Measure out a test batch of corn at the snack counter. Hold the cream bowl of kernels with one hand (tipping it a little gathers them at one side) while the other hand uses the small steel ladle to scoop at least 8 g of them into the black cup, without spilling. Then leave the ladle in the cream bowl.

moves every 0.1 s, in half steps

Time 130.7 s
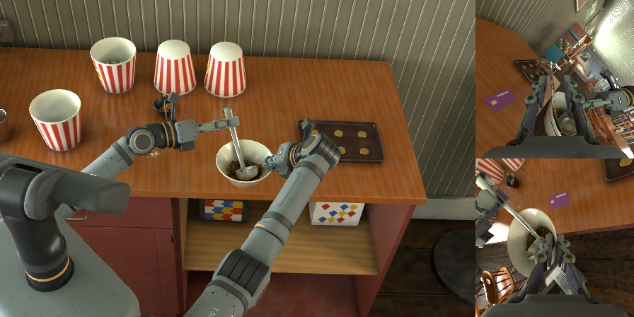C547 R534765489463577553586549489006e513734390 L508754513593505536528428437030e396771440

hold
hold
hold
hold
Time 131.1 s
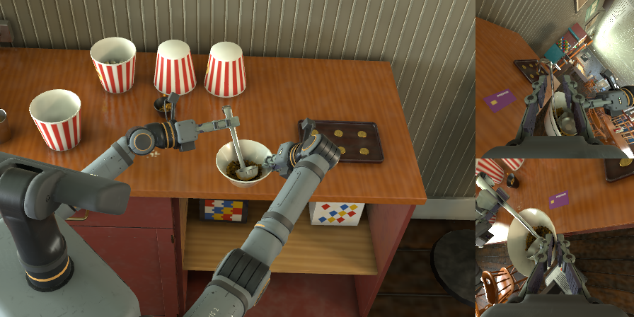C547 R534765489463577553586549489006e513734390 L508754513593505536528428437030e396770440

hold
hold
hold
hold
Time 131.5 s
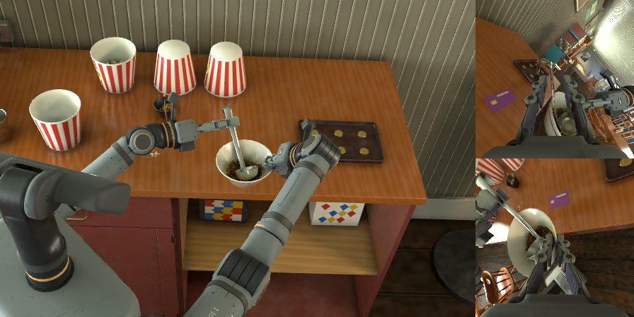C547 R534765489463577553586549489006e513734390 L508754513593505536528428437030e396771440

hold
hold
hold
hold
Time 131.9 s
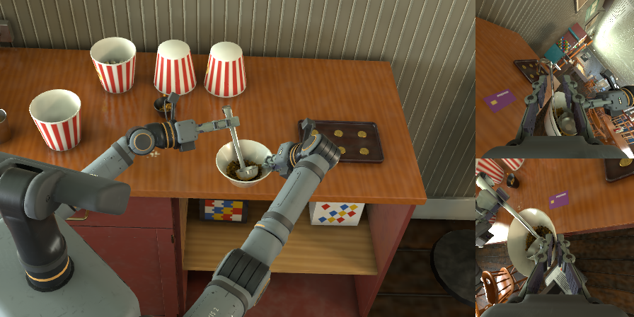C547 R534765489463577553586549489006e513734390 L508754513593505536528428437030e396771440

hold
hold
hold
hold
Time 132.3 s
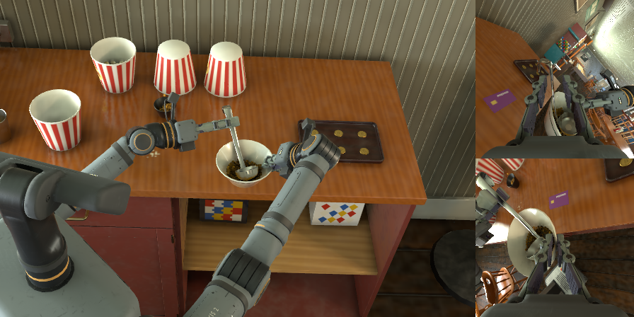C547 R534765489463577553586549489006e513734390 L508754513593505536528428437030e396771440

hold
hold
hold
hold
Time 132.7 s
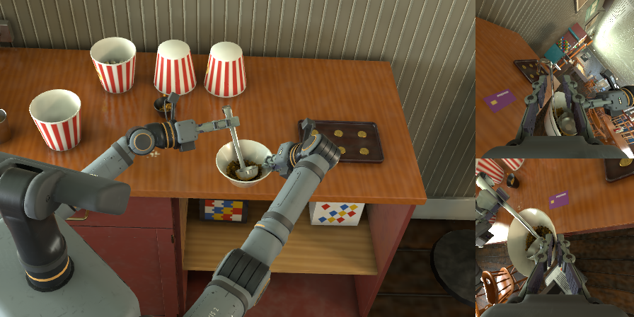C547 R534765489463577553586549489006e513734390 L508754513593505536528428437030e396771440

hold
hold
hold
hold
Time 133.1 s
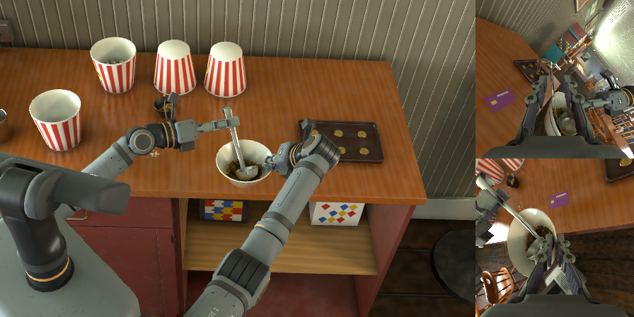C547 R534765489463577553586549489006e513734390 L508754513593505536528428437030e396770440

hold
hold
hold
hold
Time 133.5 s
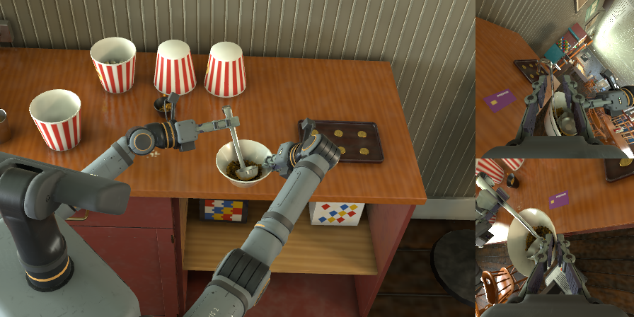C547 R534765489463577553586549489006e513734390 L508754513593505536528428437030e396771440

hold
hold
hold
L462496483
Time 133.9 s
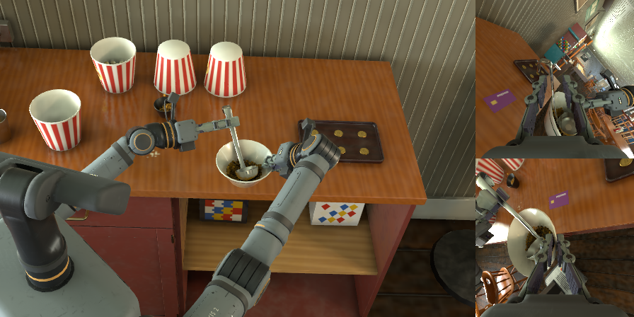C547 R534765489463577553586549489006e513734390 L508754513593505536528428437030e396771440

L430496473500500502494
L418508479495502515500
L429520497491502529500
L440534518484502544500
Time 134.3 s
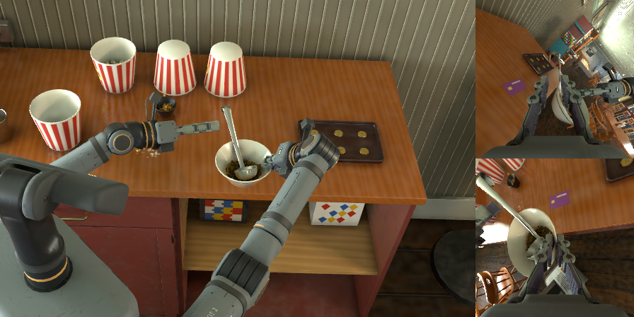C547 R533764489463577553586549489006e513734390 L494756511592517535536429440024e378762444

L438544525480502553500
L432546530479500559500
L423548531478500563500
L417550532478500567500
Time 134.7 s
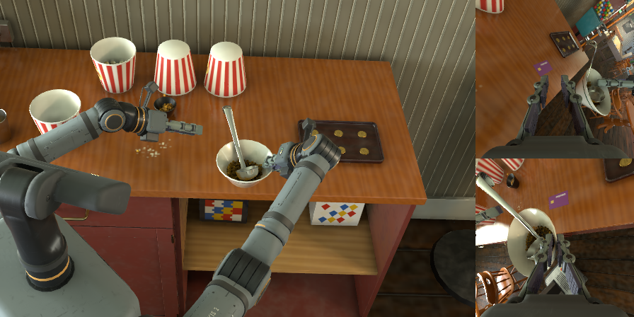C547 R534765489463577553586549489006e513734390 L482765517579553530560439448024e371750453

L413550531475502569500
L413552533475502569500
L413554533476502567500
L413554531478502565500
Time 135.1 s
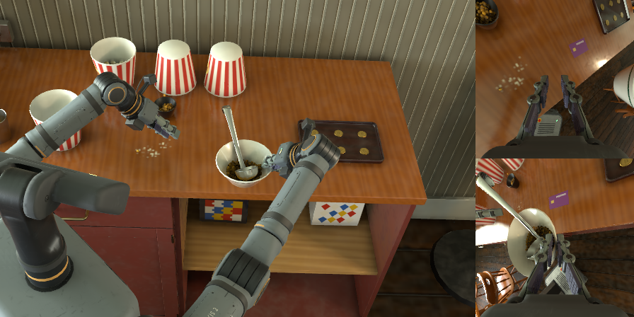C547 R534765489463577553586549489006e513734390 L468774524555581520578458454024e379750458

L413552529478502565500
L415550529478502563500
L420548526479502559500
L429544524482502554500
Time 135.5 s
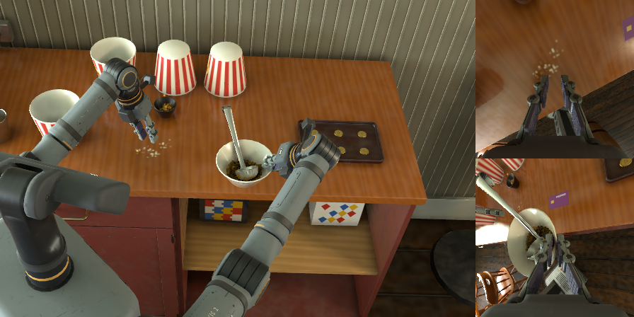C547 R534765489463577553586549489006e513734390 L451785531517598505589487457024e395751462

L438540519486502546500
L459536511490500531500
L481532503
L497520495
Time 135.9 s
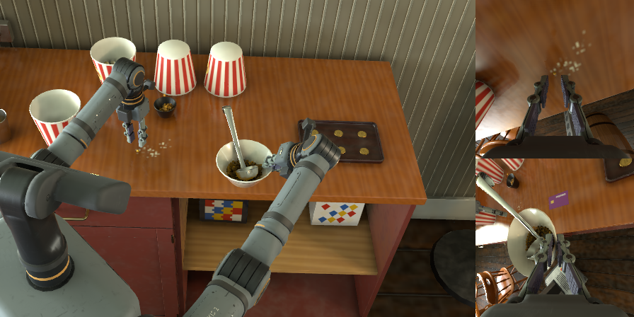C547 R534765489463577553586549489006e513734390 L445791534501600499591499458024e404751464

L501510494
hold
hold
hold
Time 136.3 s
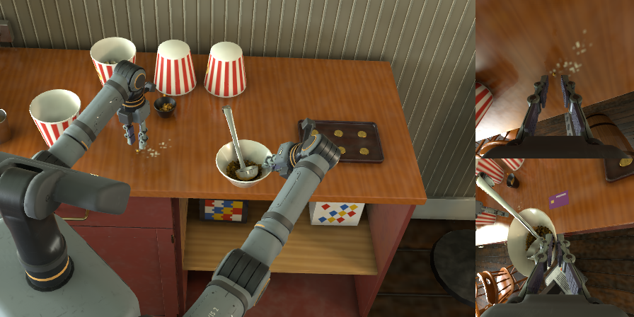C547 R534765489463577553586549489006e513734390 L445792533500600500591500458024e405751464

hold
hold
hold
hold
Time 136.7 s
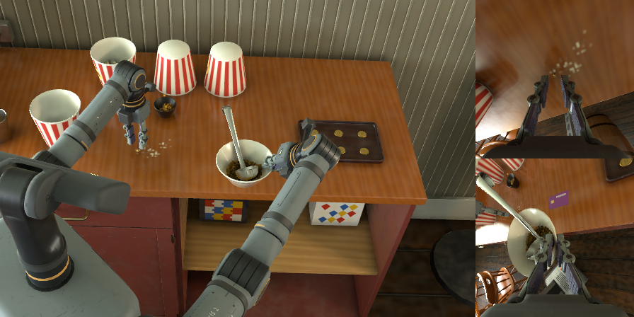C547 R534765489463577553586549489006e513734390 L445793533500600500591500458024e405751464

hold
hold
hold
hold
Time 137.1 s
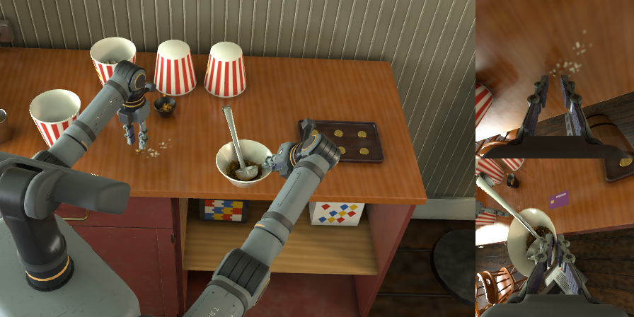C547 R534765489463577553586549489006e513734390 L445793533500600500591500457024e405751464

hold
L499510496500500500497
L499524496
L497532495500500500497
